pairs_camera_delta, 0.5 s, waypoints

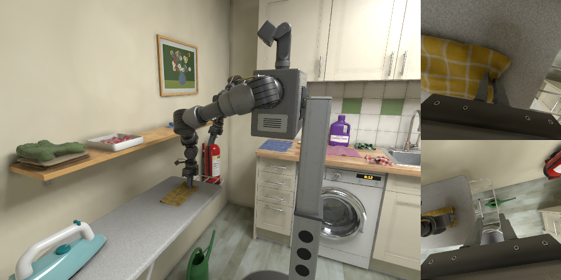R 4 20 1442, -31 89 33, 43 -17 89, 36. L -120 269 1298, -6 97 24, 43 -20 88, 13. Base. Camera 1451, -1 -97 -23

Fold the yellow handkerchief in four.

R: position x=+0 y=+0 z=+1 | L: position x=-4 y=+4 z=-6 grip=-6 | base forward=+0 left=+0 turn_left=+0.0
